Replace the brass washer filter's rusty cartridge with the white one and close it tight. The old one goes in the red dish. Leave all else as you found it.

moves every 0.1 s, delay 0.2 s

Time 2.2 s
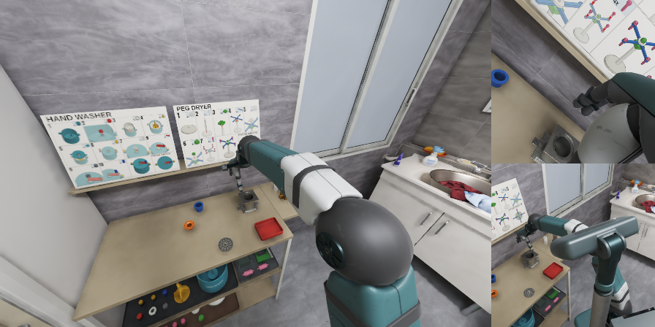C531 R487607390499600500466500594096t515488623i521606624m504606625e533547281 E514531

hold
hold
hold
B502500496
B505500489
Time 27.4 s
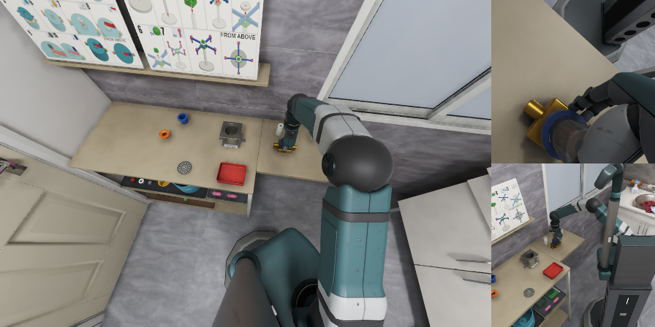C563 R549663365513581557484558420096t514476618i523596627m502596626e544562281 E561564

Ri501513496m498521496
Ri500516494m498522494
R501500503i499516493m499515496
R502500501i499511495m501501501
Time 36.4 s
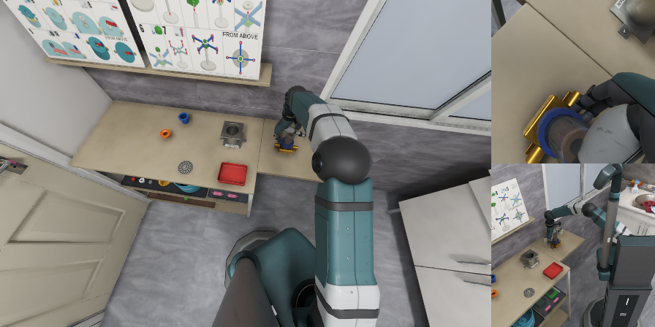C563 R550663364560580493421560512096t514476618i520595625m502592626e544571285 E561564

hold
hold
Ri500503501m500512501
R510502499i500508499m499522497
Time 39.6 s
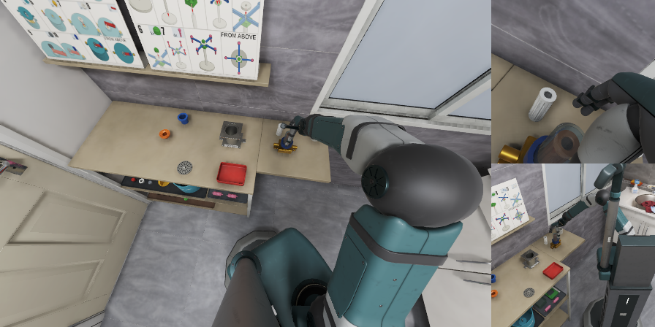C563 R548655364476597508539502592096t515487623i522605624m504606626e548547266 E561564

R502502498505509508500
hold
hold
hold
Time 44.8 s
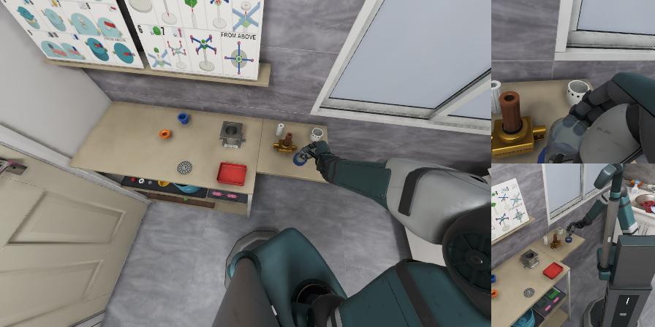C563 R560651337464586535571500571035t515521624i521570626m504572625e551534247 E561564

R500524500
R501516499
R501511499
hold
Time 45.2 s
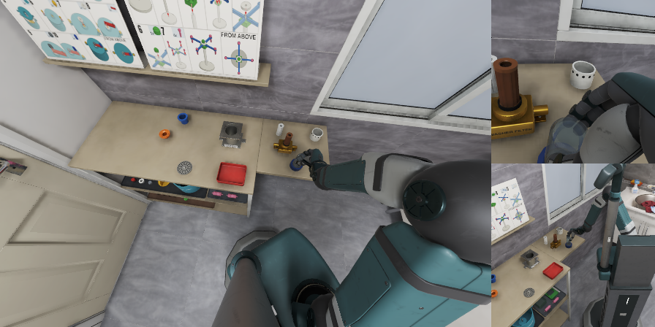C563 R560665337464586535571500571035t515521624i521570626m504572625e553541258 E561564

R500502500
R500501499500500500500t501525493
hold
Rt500519495i499486496m501495498
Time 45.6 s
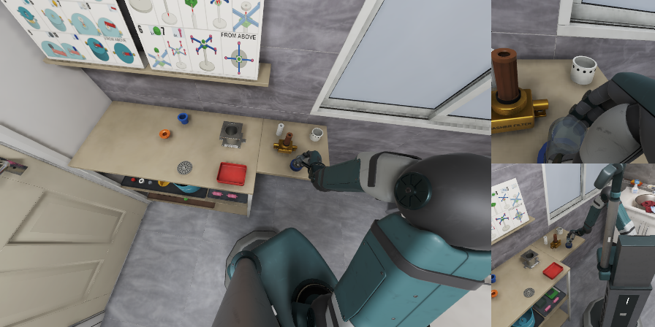C563 R560667337464586535571500571035t516521624i521570626m504571625e554543261 E561564

R500501500t500506499i500495499m500498500
Rt500499500i500501500m500501500
Rt500497500i500503500m500503500
Rt500496500i500505500m500505500
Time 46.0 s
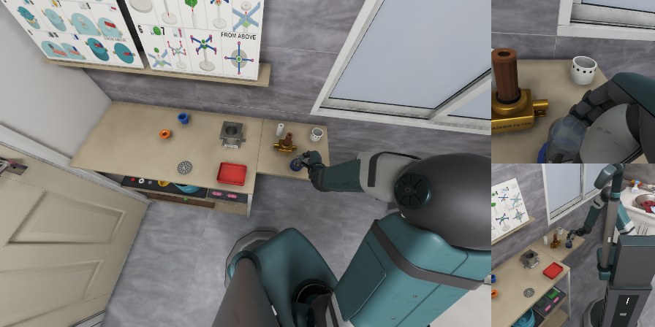C563 R560667337464586536571500571036t516520624i521570625m504571624e554543261 E561564

Rt500488500i500515500m500514501
Rt500491500i500512500m500510501
Ri500507500m500506500
hold
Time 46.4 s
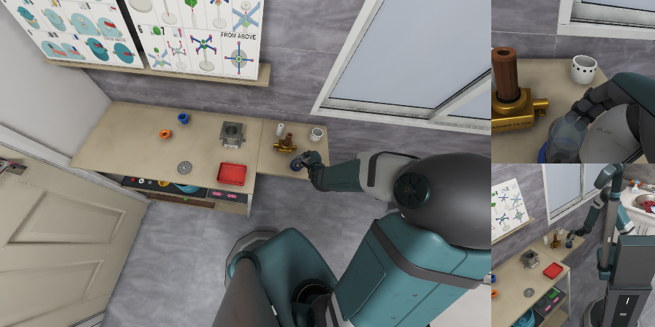C563 R560668337464586535571500571055t516512624i521582626m504582625e554543261 E561564

hold
R501498499i500499500
R504491496500501500500
R507482492500502500500t499501500
R510474489500503500500
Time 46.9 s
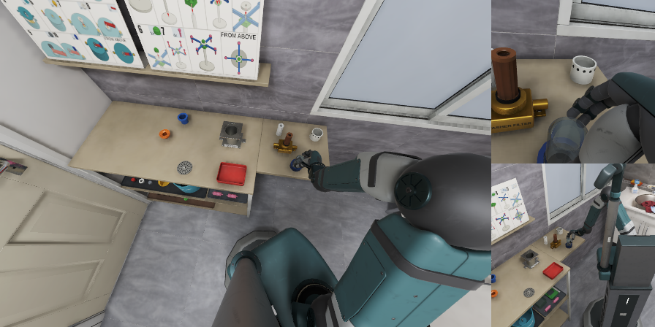C563 R560667337464587535571500571061t516508624i521585626m504584625e554543261 E561564

R511469490500503500500
R507464498
R501461510500500500500
R493468525500497500500
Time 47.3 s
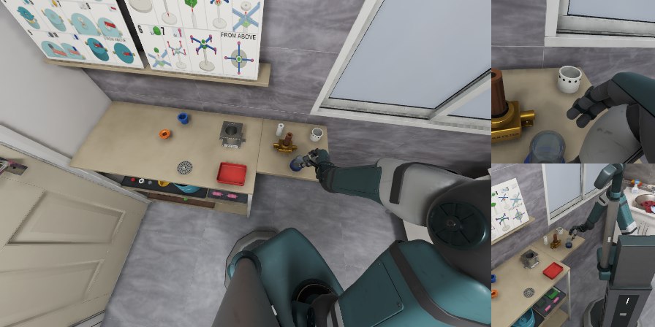C563 R564656333466586537573500568060t515509624i521584626m504584625e553537251 E561564

R487479538500495500500
R483490545500494500500
R483496545500495500500
R486499536500496500500
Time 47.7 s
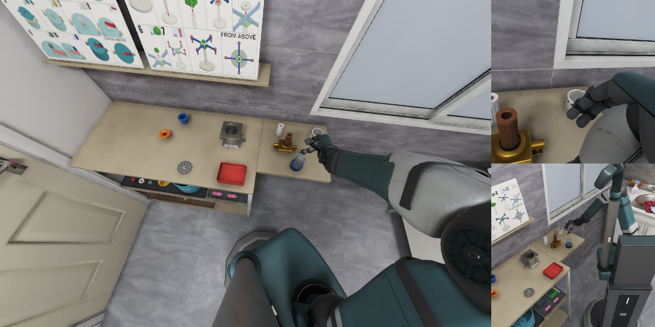C563 R561644345464586535570500571060t515509624i521584626m504584625e551534246 E561564

R490499526
R494499514501499500500
hold
hold
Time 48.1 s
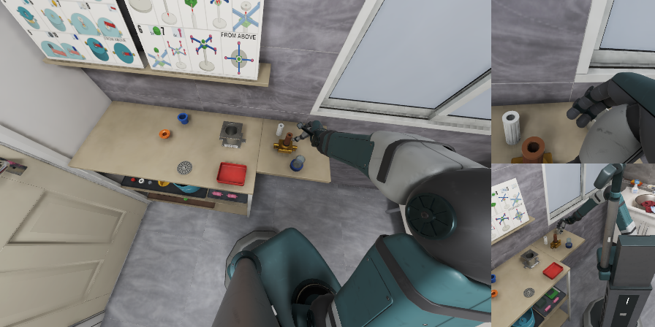C563 R556644358462587533567501575060t515509624i521584626m504584625e550538254 E561564

R500500499500500500500
hold
R499502500t500505500i500496500m500495500
R496509503500499500500
R492519507500498500500t500505500i500496500m500495500
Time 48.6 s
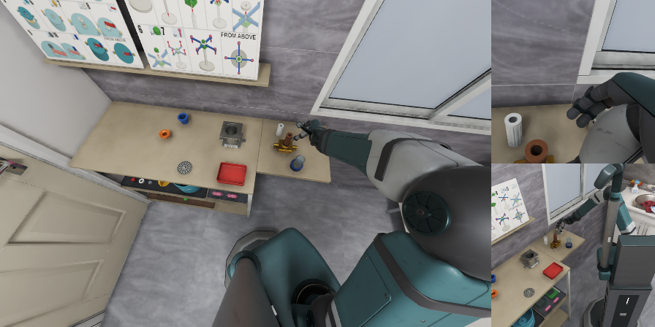C563 R555644358462586533566500575060t515509624i521584626m504584625e550538255 E561564

R489526510500498500500t500504500i500495500m500495500
R488527510500498500500t500504500i500495500m500495500
R489525508500498500500t500504500i500495500m500495500
R491520507501498500500t500504500i500494500m500495500
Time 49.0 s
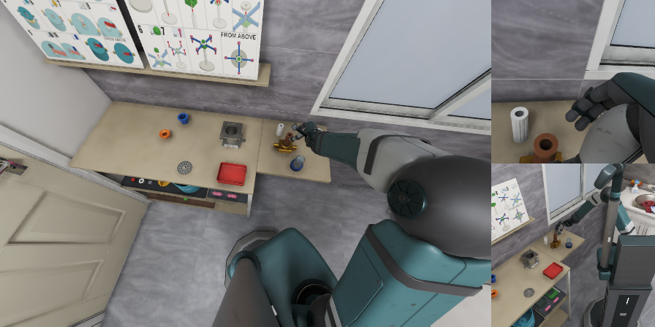C563 R553650361462586532565500576049t515515624i521579626m504578625e550542260 E561564

R495512505t500504500i500494500m500495500
Rt500504500i500494500m500495500
Rt500504500i500494500m500495500
R500500499t500504500i500494500m500495500
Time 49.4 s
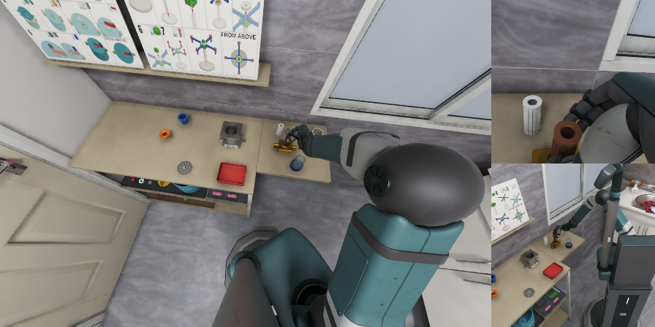C563 R549659364461586532563500578037t515520624i521572626m504572625e549547267 E561564

Rt500504500i500493500m500495500
Rt500504500i500493500m500495500
Rt500505500i500493500m500495500
Rt500501500i500497499m499500500
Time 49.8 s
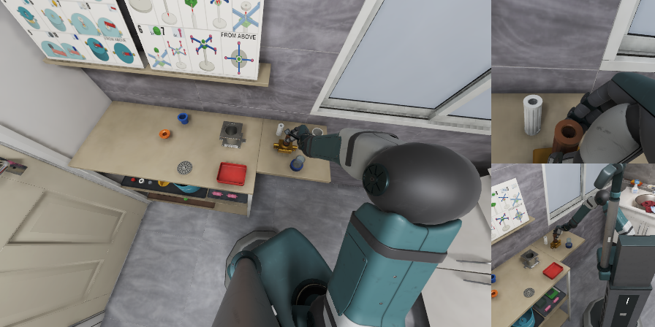C563 R549659364461586532563500578026t515524624i521564626m504565625e549547267 E561564

Rt501510498i499491497m500498499
Rt502520494i499486494m500495497
Rt502527491i499481493m501492497
Ri499482493
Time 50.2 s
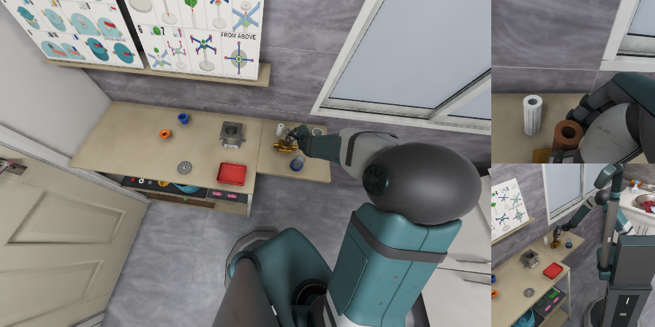C563 R549659364461586532563500578022t515526625i521562626m504563625e549547267 E561564

Rt502526491i498481493m500492497
R500498500m500491497
R500493500
R500487500
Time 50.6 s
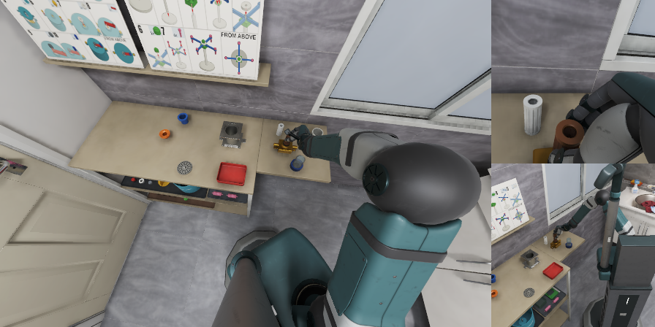C563 R549659364461586532563500578020t516527624i521561626m504562625e549547267 E561564

R500481500
R498480498
R490481494499498500500
R480481489499496500500t501518494i500487495m501493497
